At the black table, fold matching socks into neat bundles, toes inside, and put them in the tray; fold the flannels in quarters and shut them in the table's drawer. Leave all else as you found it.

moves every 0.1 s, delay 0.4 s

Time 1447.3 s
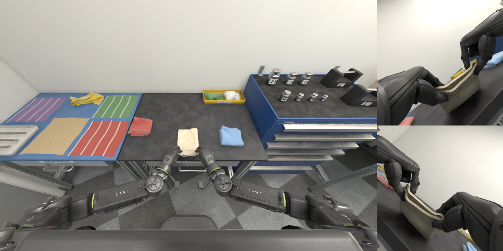C550 R511642330467572561481432571002t513528606i520542606m508543607r491536547l482535543e599608260 L488642329531572561482568429001t513471606i522458606m507455606r492464547l482465543e402609258 E500550

R500491521484500500500e501481530 L499491521484501500500
R500492522484500500500 L499492521484501500500
R500493522484500500500 L499493522484500500500
R500494523484500500500 L500494522484500500500
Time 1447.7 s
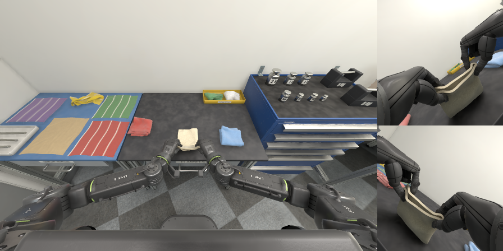C550 R511638335467580550481443580002t513528606i520542605m507543607r491536547l482535543e600604267 L488638335532580550483557420001t513471606i522458605m507456606r492464547l482465543e401604266 E500550

R500495523484500499500 L500495523484500500500
R500497523484500499500 L500496523484500500500
R500499522484500500500 L500499523484500500500
R500501522484500500500t502521492 L500502522484500500500
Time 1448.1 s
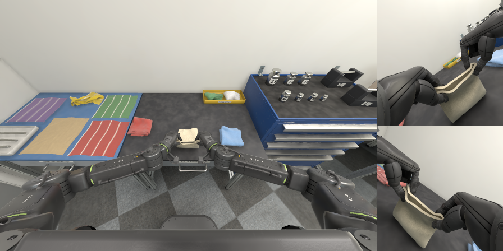C550 R511637342467588535481458589002t512528606i520542605m507543607r491536547l482535543e599598276 L488637341532588535483542411001t513471606i522458605m507456606r492464547l482465543e401598274 E500550

R500504522484500500500m497489494 L499505522484500500500
R501507522484500500500e488480525 L499507522485500500500
R500509521485500500500 L500509521485500500500
R501510520486500500500 L499509520485500500500e515484522
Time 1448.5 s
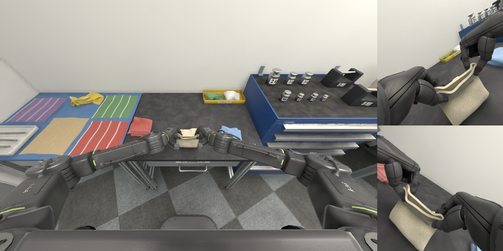C550 R511637350467593516481477595002t512528606i520541605m507543607r491536547l482535543e597592284 L488637349532593516482523404001t513471606i521459605m507456606r492464547l482465543e403593282 E500550

R500510518486500500500 L500510518486500500500e516485521
R501510517486500500500 L499510516487500500500
R500511515487500500500 L499511515487500501500
R500511514488500499500 L499512514487500501500
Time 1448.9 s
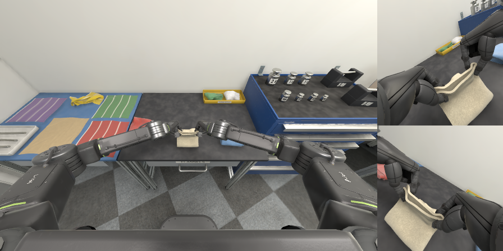C550 R511640355467594502481492598001t512528606i520541605m505542606r491536547l482535543e593586291 L488640355533595502482508402001t512471606i521459605m507456606r492464547l482465543e407588289 E500550

R500512513488500499500 L500513513488500500500
R500513512489500499500 L500513512489500500500
R501513510489500500500 L500512511490500500500
R501513509491500500500 L499512510490500500500
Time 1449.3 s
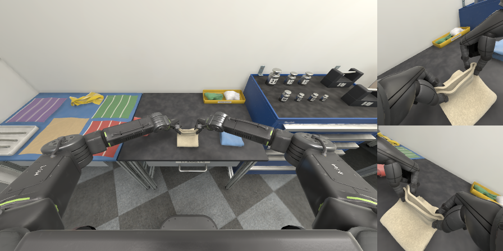C550 R511644361467594487481507598001t512528606i520541605m505541606r491536547l482535543e587584296 L488644360532594487482493402001t512471606i521459605m507456606r492464547l482465543e413584295 E500550

R500512508491500500500 L500512508491500500500
R500512507492500500500 L500512507492500500500
R500509505494500500500 L500510505494500500500
R500506503496500500500
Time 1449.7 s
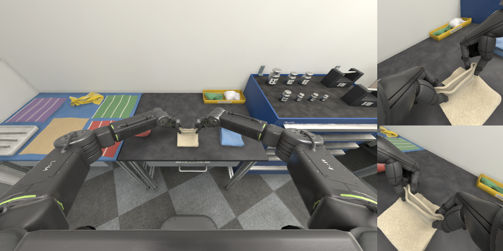C550 R511649364468591474480520596001t512528606i520541605m505541606r491536547l482535543e581583300 L488649364533591474482479404001t512471606i521459605m507456606r492464547l482465543e419584298 E500550

hold
hold
hold
hold
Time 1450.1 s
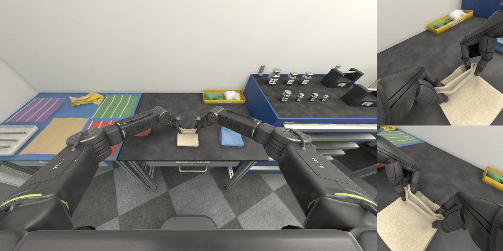C550 R511652366468589468480527594001t512528606i520541605m505541606r491536547l482535543e575585301 L488652366533589468482473405001t512471606i521459605m507456606r492464547l482465543e425585300 E500550

hold
R500499501t502521493 L500499501
R500499503t502513496i500499500m501499498r500500501l500500501 L500499503t501487495i498501499m498501498r500501501l500500501
R500499504t501496499i501514502m501514500r500498505l500499503 L500499505t500504499i501488502m499488500r500502505l500501502
R500499504t501485499i501523501m501523500l501498506 L500499504t500515499i499478501m500479500l501502506
R500499504t500482499i500523499m499520499r500499507l500499504 L500499504t501519499i500479500m500479500l500501504
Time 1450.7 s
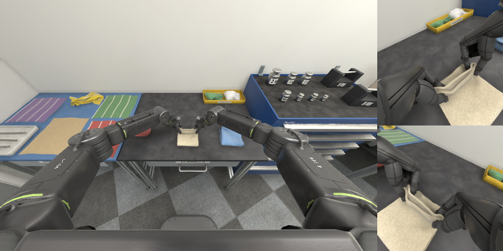C550 R511652367468589467480527594001t512528606i520541605m505541606r491536547l482535543e575585301 L488652366533589468482473405001t512471606i521459605m507456606r492464547l482465543e425585300 E500550

R500498503i499516498m499515499 L500499503i499483498r500500502
R500498503t500494500i499507499r500500503l500500501 L500499504t500507499i499492498m499495499r500500502l500500502
R500499504m500503500l501499502 L500499504t500501500i499497499
R500499505 L500499505r500500502
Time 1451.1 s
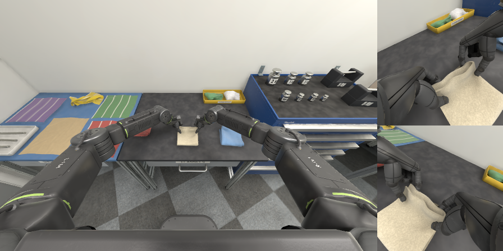C550 R511652368468589467480527594031t513517605i521560606m506561606r492534552l482533547e573585302 L488652368533589468482473405030t512482605i521440607m506438606r492466552l482467548e427585300 E500550

R500499506i500499500 L500499506r500500502l500500501
R500499507 L500498507
R500498508l500501501 L500498508
R500498509 L500497509
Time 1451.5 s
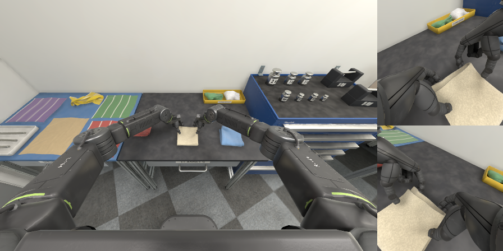C550 R511652370468589467480527594043t513511605i520567605m505567605r492534555l482532549e571585302 L488652370533589468482473405043t513488604i520433605m505433605r492466554l482467549e429585301 E500550

R500497510 L500497510
R501497511 L499496511
R500495511 L500495511
R501492510 L498492510
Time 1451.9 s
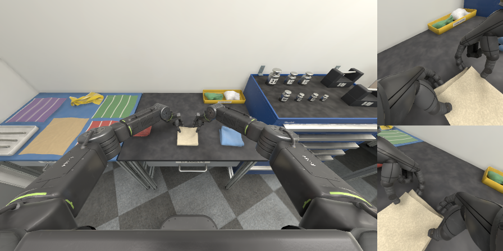C550 R511652373468589467480527594043t513511605i520567605m505567605r492534555l482533550e568584303 L488652372533589468482473406042t513488605i520433605m505433605r492466555l482467550e432585302 E500550

R502488509 L497488509
R505483507 L495483507
R506478504 L494478505
R508473501 L493474501
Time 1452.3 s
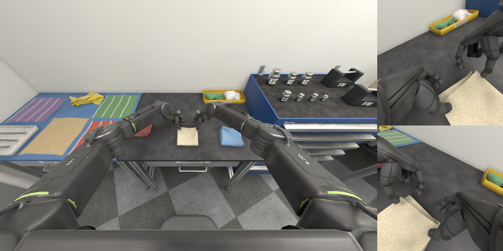C550 R511651377468589467480528594043t513511605i520567605m505567605r492534555l482533550e563583305 L487651377533589468482473406042t513488605i520433605m505433605r492466555l482467550e437584303 E500550

R509470498e518485503 L491471498e482485504
R510469496 L491469495e479484503
R509470493 L491469493e479485502
R506478494 L493478493
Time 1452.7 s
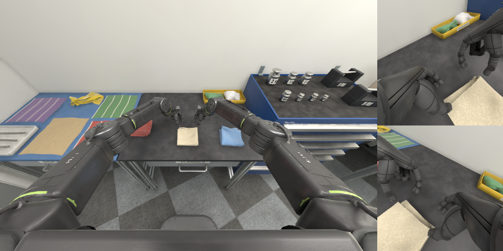C550 R513643379468589467480527594043t513511605i520567605m505567605r492534555l482533550e564581305 L485644379533589468482473405042t513488605i520433605m505433605r492466555l482467550e435581304 E500550

hold
R501495497
hold
L500499499
